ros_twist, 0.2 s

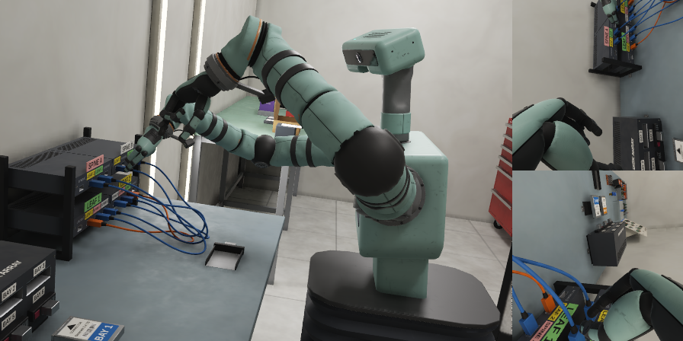R 661 -66 202, 59 0 -81, 1 100 0, 1, tips 13 29 104, 14 48 105, 6 37 55. L 447 345 385, 28 41 -87, -82 57 0, 26, tips 13 -13 104, 13 -66 106, 5 -37 63. Base. Camera 204 1256 561, 10 -97 -23, -98 -13 11

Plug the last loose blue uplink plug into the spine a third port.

right_twist: {linear: {x: -0.185, y: -0.057, z: 0.130}, angular: {x: 0.00, y: 0.00, z: 0.00}}
right_gripper: {position: 0.017}
right_thumb: {thumb_x: -0.001, thumb_y: -0.061, thumb_z: 0.005}
right_index: {index_x: -0.004, index_y: 0.063, index_z: -0.001}
right_middle: {middle_x: 0.000, middle_y: -0.010, middle_z: 0.016}
left_twist: {linear: {x: -0.002, y: -0.001, z: 0.001}, angular: {x: 0.00, y: 0.00, z: 0.00}}
left_gripper: {position: 0.026}
left_thumb: {thumb_x: 0.000, thumb_y: 0.000, thumb_z: 0.000}
left_index: {index_x: 0.000, index_y: 0.000, index_z: 0.000}
left_middle: {middle_x: 0.000, middle_y: 0.000, middle_z: 0.000}
cmd_vel: {linear: {x: 0.000, y: 0.000}, angular: {z: 0.00}}
